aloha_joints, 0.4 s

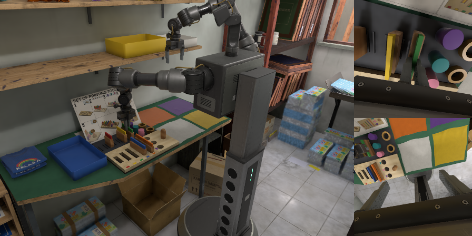R joints 153 -8 -134 95 -26 57 -158, 457 6 490, 0 0 -100, 0 -100 0, 110. L joints 88 34 -118 83 -60 2 -39, 557 322 80, 0 0 -100, 2 -100 0, 8. Torso joints 820. Base. Camera -699 1100 895, 64 -62 -46, -69 -72 2
[1.534, 0.601, -2.065, 1.447, -1.056, 0.029, -0.684, 0.07, 2.673, -0.140, -2.344, 1.667, -0.452, 0.999, -2.751, 1.00, 0.820, 0.000, 0.000, 0.000]

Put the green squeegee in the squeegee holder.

[1.549, 0.607, -2.060, 1.462, -1.069, 0.033, -0.678, 0.00, 2.674, -0.139, -2.344, 1.668, -0.452, 0.998, -2.750, 1.00, 0.820, 0.000, 0.000, 0.000]
